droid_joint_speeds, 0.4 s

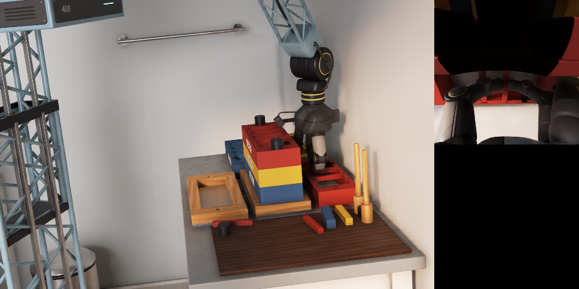R joints 9 82 35 90 -71 34 -48, 682 207 47, -3 5 -100, -40 91 6, 5, tips 0 -17 158, 30 112 167, 0 12 160, -30 115 165. Torso joints 816. Base. Camera 1042 -1423 537, -35 91 -24, 94 33 -9

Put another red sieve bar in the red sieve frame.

[0.00, 0.00, 0.00, 0.00, 0.00, 0.00, 0.00, 0.91, 0.000, -0.012, 0.000, 0.000, 0.000, 0.000, 0.000, 0.012, 0.000, 0.000, 0.000, 0.000, 0.000, 0.000, 0.000, 0.000]
